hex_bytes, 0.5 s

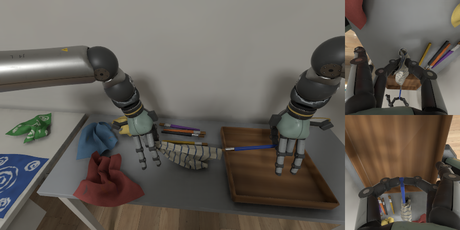R 330 432 337, 0 100 0, -9 0 -100, 3, tips 0 -13 129, 23 77 145, 0 8 130, -23 87 141. L -59 450 371, 34 94 -4, 10 0 99, 0, tips 0 13 146, 23 -86 142, 0 -4 148, -23 -77 145. Base. Camera 552, 0 65 76, 100 0 0

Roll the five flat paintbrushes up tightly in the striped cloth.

8957E884A800800800FFF8008008008008008008008008008008008007D1805823800800800FFF800800800800800800800800800800800800800800800
